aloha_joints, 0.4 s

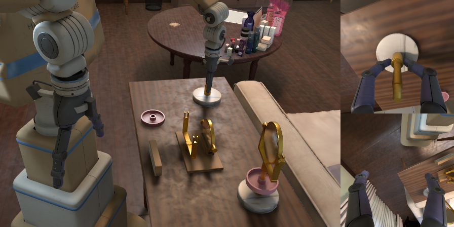R joints 134 45 -122 130 -72 24 80, 305 -298 337, 0 0 -100, 0 100 0, 126, tips 0 -74 146, 0 74 147. L joints 77 53 -116 67 -53 6 -144, 380 492 58, 0 0 -100, 30 -96 0, 23, tips 0 20 146, 0 -19 147. Torso joints 605. Base. Camera 610 -703 791, -25 77 -59, 94 34 5
[1.345, 0.916, -2.028, 1.167, -0.917, 0.101, -2.522, 0.18, 0.000, 0.020, 0.146, 0.000, -0.019, 0.147, 2.346, 0.789, -2.125, 2.269, -1.258, 0.413, 1.396, 1.00, 0.000, -0.074, 0.146, 0.000, 0.074, 0.147, 0.605, 0.000, 0.000, 0.000]

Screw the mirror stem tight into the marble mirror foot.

[1.227, 0.934, -1.779, 1.120, -1.034, 0.023, -1.664, 0.30, 0.000, 0.027, 0.146, 0.000, -0.028, 0.146, 2.346, 0.790, -2.125, 2.270, -1.258, 0.413, 1.397, 1.00, 0.000, -0.074, 0.146, 0.000, 0.074, 0.147, 0.605, 0.000, 0.000, 0.000]
